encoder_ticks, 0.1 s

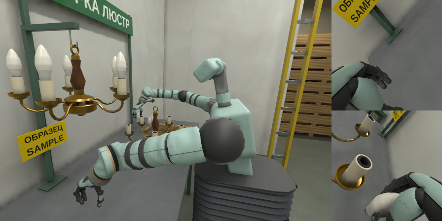R joints 97 63 -73 58 144 -77 -25, 678 -272 145, 0 1 -100, 54 84 0, 28, tips 13 19 104, 20 60 105, 5 59 105. L joints 47 114 -51 108 104 -37 30, 498 482 86, 0 0 -100, -100 0 0, 45, tips 12 -10 104, 20 -68 105, 6 -68 105. Torso joints 153. Base. Camera 162 852 498, 25 -94 -24, -97 -26 2
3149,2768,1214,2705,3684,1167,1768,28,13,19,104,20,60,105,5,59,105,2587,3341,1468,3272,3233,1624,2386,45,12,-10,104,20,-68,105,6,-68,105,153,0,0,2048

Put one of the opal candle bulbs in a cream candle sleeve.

3196,2716,1224,2681,3690,1126,1797,13,15,36,100,19,51,103,5,53,103,2587,3341,1468,3272,3234,1625,2385,45,12,-11,104,20,-69,105,5,-68,105,153,0,0,2048
